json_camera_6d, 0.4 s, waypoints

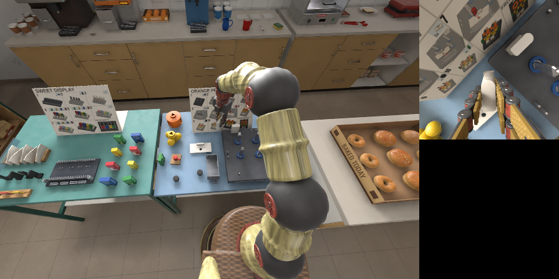R 64 -108 966, -2 52 85, 77 55 -32, 21. Base. Camera 933, 0 -53 -85
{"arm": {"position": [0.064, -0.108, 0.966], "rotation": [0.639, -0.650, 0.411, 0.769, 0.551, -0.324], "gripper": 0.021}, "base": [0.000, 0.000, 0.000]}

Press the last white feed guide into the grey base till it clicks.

{"arm": {"position": [0.206, -0.130, 0.958], "rotation": [0.928, -0.311, 0.206, 0.373, 0.790, -0.486], "gripper": 0.012}, "base": [0.000, 0.000, 0.000]}
